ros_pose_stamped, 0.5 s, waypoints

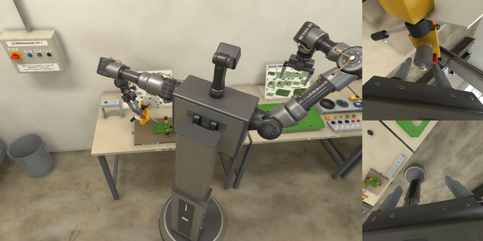R 410 -284 652, 0 0 -100, 0 -100 0, 110. L 159 582 242, -19 -59 -78, -6 -79 61, 55. Base. Camera -748 -231 1341, 63 32 -71, 47 -88 3
right_pose: {position: {x: 0.4098, y: -0.2844, z: 0.6516}, orientation: {x: -1.000, y: 0.000, z: 0.000, w: 0.001}}
right_gripper: {position: 0.1100}
left_pose: {position: {x: 0.1593, y: 0.5819, z: 0.2421}, orientation: {x: 0.942, y: -0.061, z: -0.079, w: 0.319}}
left_gripper: {position: 0.0551}
base: {forward: 0.0000, left: 0.0000, turn_left: 0.000}

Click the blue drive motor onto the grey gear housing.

right_pose: {position: {x: 0.4096, y: -0.2851, z: 0.6514}, orientation: {x: -1.000, y: 0.000, z: 0.000, w: 0.001}}
left_pose: {position: {x: 0.1583, y: 0.6154, z: 0.2671}, orientation: {x: 0.942, y: -0.063, z: -0.080, w: 0.319}}
base: {forward: 0.0000, left: 0.0000, turn_left: 0.001}
